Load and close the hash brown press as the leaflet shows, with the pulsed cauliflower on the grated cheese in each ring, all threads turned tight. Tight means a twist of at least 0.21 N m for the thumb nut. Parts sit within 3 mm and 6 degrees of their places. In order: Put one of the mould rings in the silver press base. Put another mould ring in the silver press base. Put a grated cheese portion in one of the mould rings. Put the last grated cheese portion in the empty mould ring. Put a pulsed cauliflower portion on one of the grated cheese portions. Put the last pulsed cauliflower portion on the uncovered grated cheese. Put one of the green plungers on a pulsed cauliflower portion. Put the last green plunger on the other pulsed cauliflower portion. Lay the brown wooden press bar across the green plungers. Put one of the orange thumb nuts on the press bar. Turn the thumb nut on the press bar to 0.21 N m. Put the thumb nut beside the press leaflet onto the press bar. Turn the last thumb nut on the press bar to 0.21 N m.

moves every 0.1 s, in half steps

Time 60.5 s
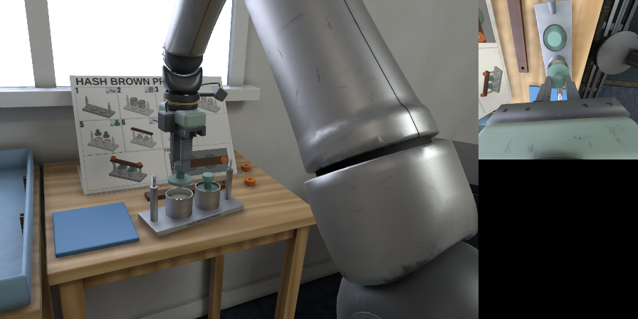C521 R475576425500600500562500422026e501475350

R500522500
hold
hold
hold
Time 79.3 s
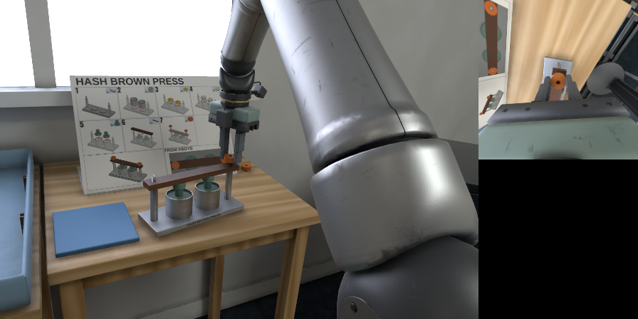C521 R501577446500600500573500432030e511482364

R498502499500610500500
R498502499500610500500
R498502499500610500500
R498502501500608500500
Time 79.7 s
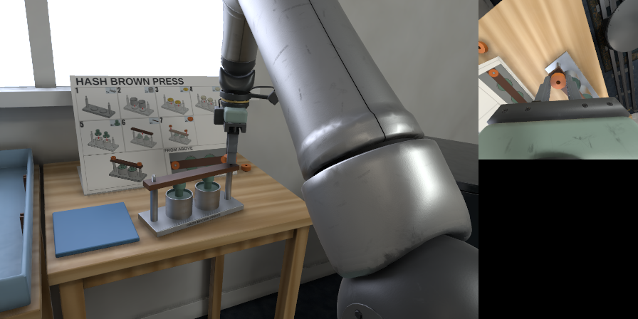C521 R501577446500600500498500400030e505484363

R498502501500608500500
R498502501500610500500
R499502502500610500500
R499502502500604500500
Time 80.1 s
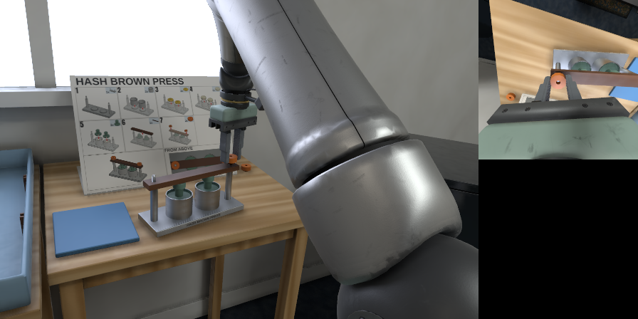C521 R501577446500600500425500434030e499486362

R499502502501586498500
R499502502501562498500
R499502502500534500500
hold
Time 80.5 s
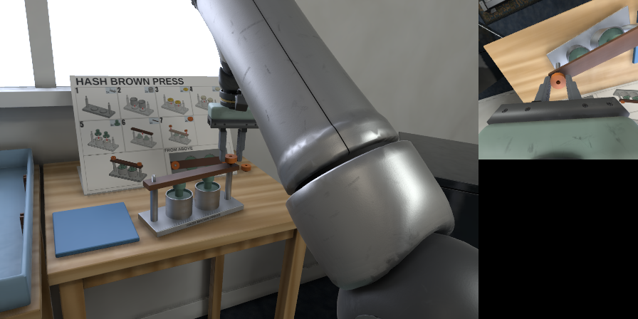C521 R501577446500600500403500477029e495488361

hold
R499502502502500501512
hold
hold
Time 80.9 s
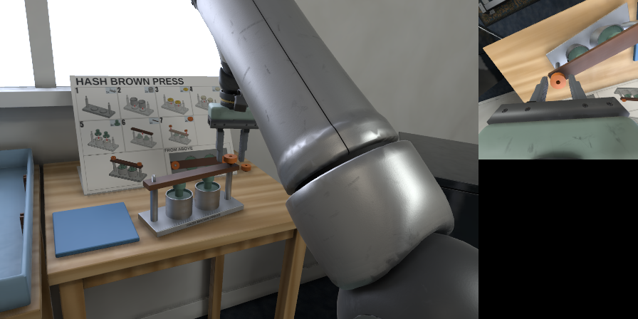C521 R501578446500600500402500478041e495488361

hold
R500500500500494500500
R500500500500472500500
R500498500500446500500
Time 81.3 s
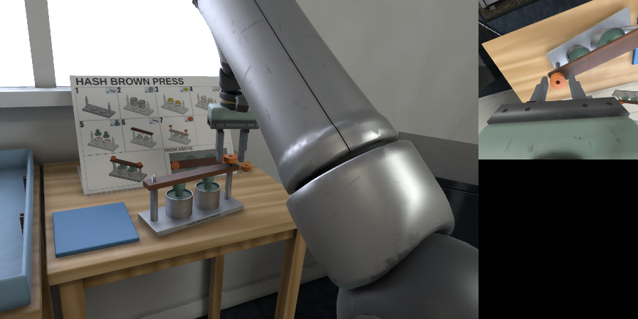C521 R501578446500600500405500469041e495488361

R500498500500420500500
R500500500500400500500
R502500501501392498500
R500500500500392500500
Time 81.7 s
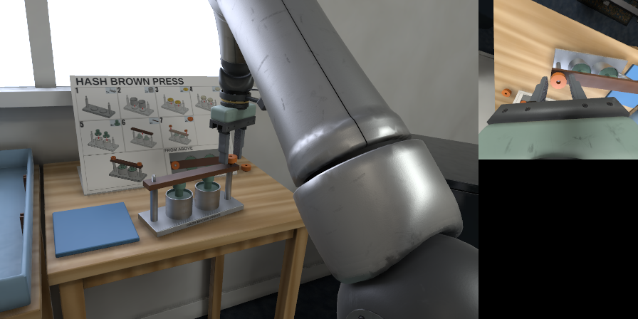C521 R501578446500600500439500421041e501485362

R498502499500392500500
R500500500500390500500
R500498500500390500500
R502500501500392500500
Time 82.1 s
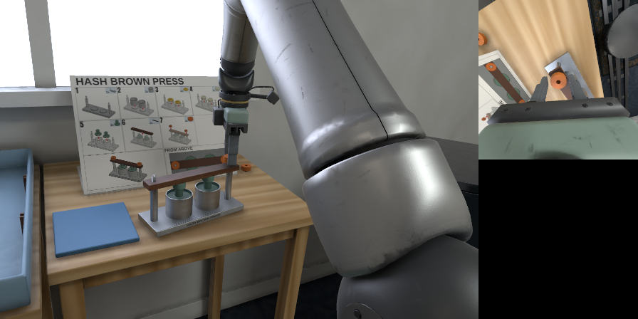C521 R501577446500600500528500404041e507483363

R500500500500392500500
R500500500500392500500
R500500500500390500500
R500500500500390500500
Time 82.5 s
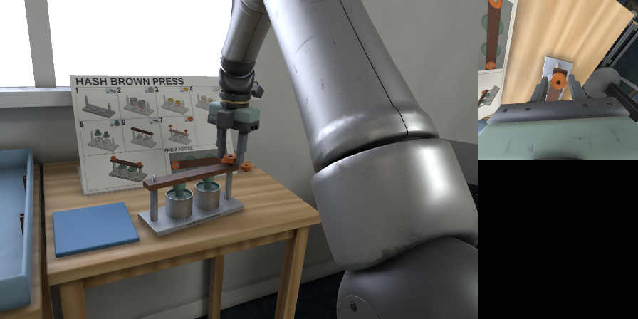C521 R501578446500600500590500456041e514482364

R500500500500392500500
R500500500500392500500
R500500500500390500500
R500500500500390500500
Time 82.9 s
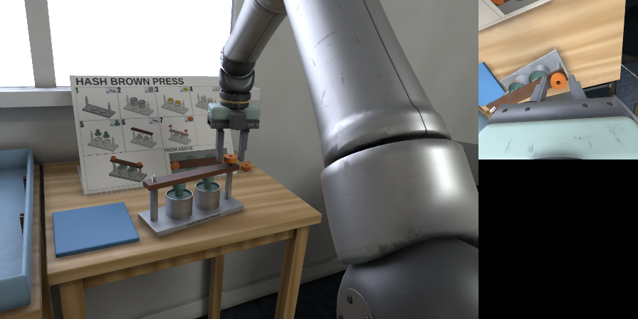C521 R501577446500600500593500537041e520482366

R500500500500392500500
R500500500500392500500
R500502500501390498500
R500502500501392498500
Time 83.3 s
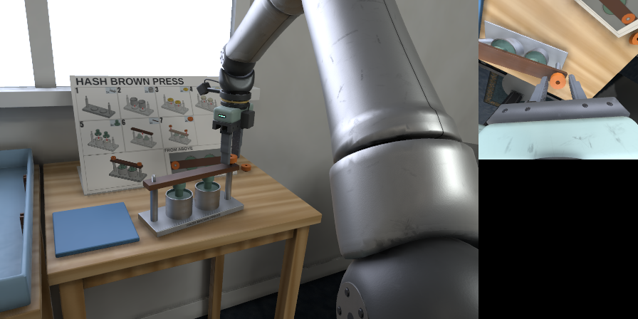C521 R501578446500600500535500594041e526482367

R500500500500392500500
R500500500500392500500
R500500500500390500500
R500500500500390500500
